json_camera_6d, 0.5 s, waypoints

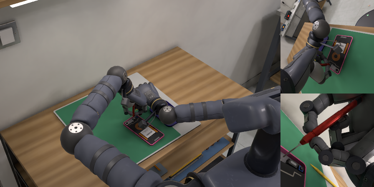R -10 1 1454, -27 -1 96, -50 -85 -15, 0, tips 35 65 102, 21 42 64, 5 40 64, -10 38 59, -22 38 55. L -30 86 1338, -25 69 68, -95 -3 -32, 0, tips 18 -36 107, 18 -57 108, 6 -45 63, -10 -43 56, -22 -42 51. Base. Camera 1796, 2 -75 -66
{"right": {"position": [-0.010, 0.001, 1.454], "rotation": [-0.820, 0.525, -0.227, -0.504, -0.851, -0.148], "gripper": 0.000, "thumb": [0.035, 0.065, 0.102], "index": [0.021, 0.042, 0.064], "middle": [0.005, 0.040, 0.064], "ring": [-0.010, 0.038, 0.059], "little": [-0.022, 0.038, 0.055]}, "left": {"position": [-0.030, 0.086, 1.338], "rotation": [0.202, 0.725, -0.658, -0.947, -0.029, -0.321], "gripper": 0.000, "thumb": [0.018, -0.036, 0.107], "index": [0.018, -0.057, 0.108], "middle": [0.006, -0.045, 0.063], "ring": [-0.010, -0.043, 0.056], "little": [-0.022, -0.042, 0.051]}, "base": [0.000, 0.000, 0.000]}

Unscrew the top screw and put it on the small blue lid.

{"right": {"position": [-0.010, 0.001, 1.453], "rotation": [-0.815, 0.531, -0.231, -0.509, -0.847, -0.152], "gripper": 0.000, "thumb": [0.034, 0.065, 0.102], "index": [0.021, 0.042, 0.065], "middle": [0.005, 0.040, 0.064], "ring": [-0.010, 0.038, 0.059], "little": [-0.021, 0.037, 0.056]}, "left": {"position": [-0.029, 0.087, 1.340], "rotation": [0.020, 0.736, -0.677, -0.972, -0.145, -0.187], "gripper": 0.000, "thumb": [0.018, -0.043, 0.104], "index": [0.019, -0.053, 0.105], "middle": [0.006, -0.045, 0.063], "ring": [-0.010, -0.043, 0.056], "little": [-0.022, -0.042, 0.051]}, "base": [0.000, 0.000, 0.000]}
